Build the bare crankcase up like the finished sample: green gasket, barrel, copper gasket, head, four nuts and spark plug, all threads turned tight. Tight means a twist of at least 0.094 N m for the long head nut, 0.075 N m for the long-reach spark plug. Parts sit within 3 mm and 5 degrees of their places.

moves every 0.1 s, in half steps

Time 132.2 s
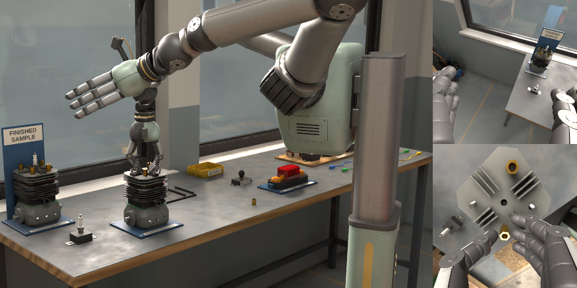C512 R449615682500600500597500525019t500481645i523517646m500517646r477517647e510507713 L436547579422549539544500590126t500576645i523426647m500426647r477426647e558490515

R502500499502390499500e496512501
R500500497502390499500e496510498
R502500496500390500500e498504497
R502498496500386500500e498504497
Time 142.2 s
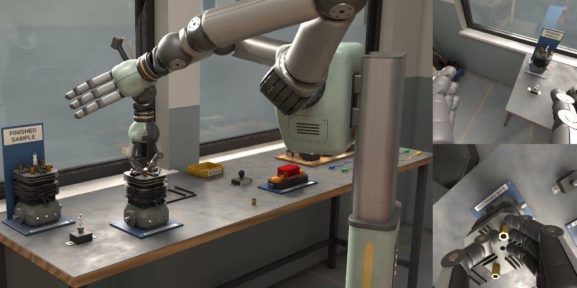C512 R448615682501600500404501471012t500483645i523509645m500513647r477508645e507519719 L436547579422549539544500590126t500576645i523426647m500426647r477426647e558490515

R502500496500396500500t500500499m500502500
R503500498500386500500t500498499i500504500m500504499r500504500
R503500498500390500500
R502500499500390500500m500502500
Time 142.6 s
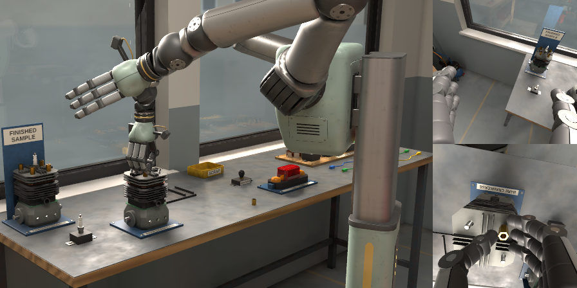C512 R448615681500600500457500410017t500481644i523512645m500516646r477512645e509513716 L436547579422549539544500590126t500576645i523426647m500426647r477426647e558490515

R503500498502388499500t500499500
R503500498502388499500t500500501i500502501m500501501r500503501
R503498498500388497500i500503501m500501500r500504501e500492487
R503500498499390498500i500504501e498500494
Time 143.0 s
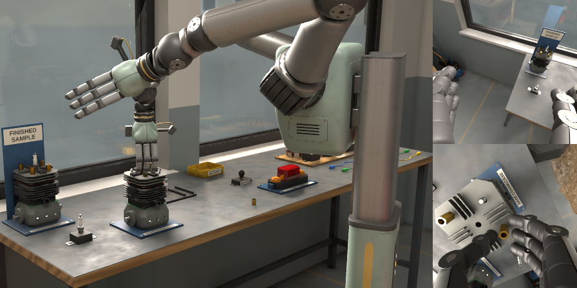C512 R448615681501600500538500407018t500481645i523514645m500517647r477515646e510508713 L436547579422549539544500590126t500576645i523426647m500426647r477426647e558490515

R503502498500388500500i500503501r500503501e497504500
R503500498500386500500r500502501e497506500
R503500498502388499500e497510500
R503500498502388499500e497512502
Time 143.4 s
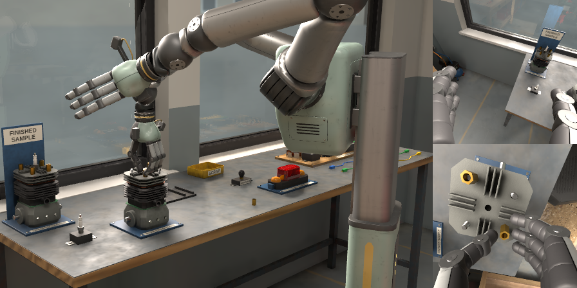C512 R449615682500600500594500466019t500481645i523517646m500517646r477517646e510507713 L436548579422549539544500590126t500576645i523426647m500426647r477426647e558490515

R503500498500386500500r500501500e496510501
R502500499500388500500i500501500e497506500
R502500499500386500500e496508498
R502500499502388499500e496508498
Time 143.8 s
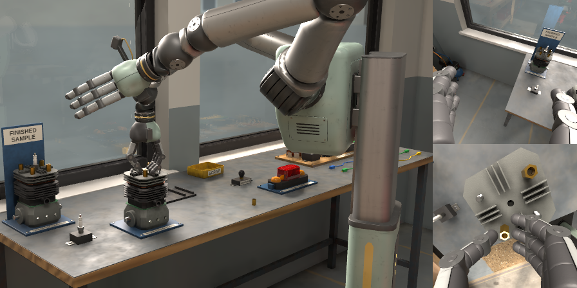C512 R449615682500600500588500547019t500481645i523517646m500517646r477517646e510507713 L436547579422549539544500590126t500576645i523426647m500426647r477426647e558490515

R502500499502390499500e498506497
R500500497499388498500e496508498
R502500496499388498500e496510501
R502500499500388500500e496510501
